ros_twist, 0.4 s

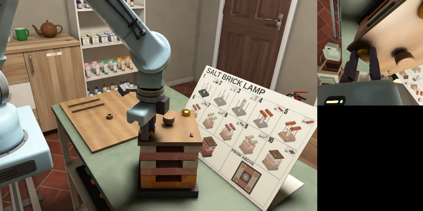R 400 -301 206, 0 0 -100, 87 50 0, 25. Base. Camera 119 -741 544, 51 73 -46, 83 -56 2

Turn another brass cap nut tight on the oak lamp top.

twist: {linear: {x: -0.002, y: -0.003, z: -0.002}, angular: {x: 0.00, y: 0.01, z: -0.22}}
gripper: {position: 0.000}
cmd_vel: {linear: {x: 0.000, y: 0.000}, angular: {z: 0.000}}
